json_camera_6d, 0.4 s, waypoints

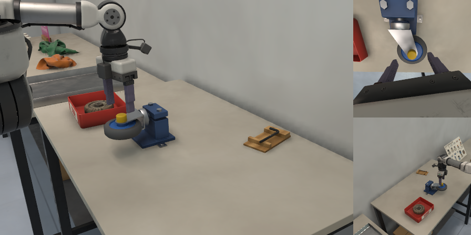R -147 -36 959, 4 92 39, 69 25 -68, 78. Base. Camera 473, -4 -92 -39
{"arm": {"position": [-0.147, -0.036, 0.959], "rotation": [0.725, -0.292, 0.624, 0.688, 0.255, -0.680], "gripper": 0.078}, "base": [0.000, 0.000, 0.000]}

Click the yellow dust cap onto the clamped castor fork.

{"arm": {"position": [-0.160, -0.093, 0.901], "rotation": [0.724, -0.292, 0.624, 0.688, 0.254, -0.679], "gripper": 0.110}, "base": [0.000, 0.000, 0.000]}
